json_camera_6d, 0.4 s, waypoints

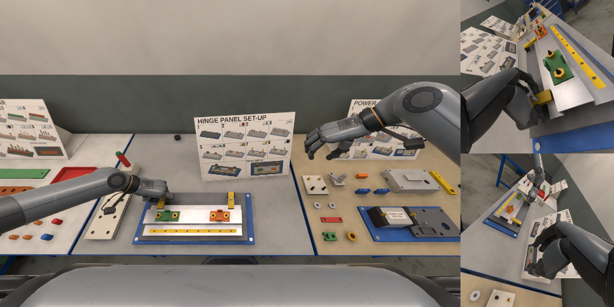R 285 5 483, -1 62 79, -98 -15 11, 38, tips 17 20 123, 26 74 125, 6 74 124, -15 73 121. L -277 192 633, 0 61 79, -98 17 -13, 10, tips 17 -28 107, 25 -63 109, 6 -45 64, -14 -43 56. Base. Head 0 52. Camera 665, 0 -61 -79
{"right": {"position": [0.285, 0.005, 0.483], "rotation": [-0.184, 0.773, -0.607, -0.983, -0.148, 0.110], "gripper": 0.038, "thumb": [0.017, 0.020, 0.123], "index": [0.026, 0.074, 0.125], "middle": [0.006, 0.074, 0.124], "ring": [-0.015, 0.073, 0.121]}, "left": {"position": [-0.277, 0.192, 0.633], "rotation": [0.216, 0.773, -0.597, -0.976, 0.172, -0.131], "gripper": 0.010, "thumb": [0.017, -0.028, 0.107], "index": [0.025, -0.063, 0.109], "middle": [0.006, -0.045, 0.064], "ring": [-0.014, -0.043, 0.056]}, "base": [0.000, 0.000, 0.000], "head": [0.000, 0.909]}

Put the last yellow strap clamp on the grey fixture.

{"right": {"position": [0.285, 0.005, 0.483], "rotation": [-0.184, 0.773, -0.607, -0.983, -0.148, 0.110], "gripper": 0.037, "thumb": [0.017, 0.020, 0.123], "index": [0.026, 0.075, 0.124], "middle": [0.006, 0.074, 0.124], "ring": [-0.015, 0.074, 0.121]}, "left": {"position": [-0.276, 0.188, 0.628], "rotation": [0.216, 0.774, -0.595, -0.976, 0.171, -0.131], "gripper": 0.016, "thumb": [0.017, -0.022, 0.107], "index": [0.026, -0.070, 0.109], "middle": [0.006, -0.044, 0.066], "ring": [-0.014, -0.042, 0.058]}, "base": [0.000, 0.000, 0.000], "head": [0.000, 0.908]}
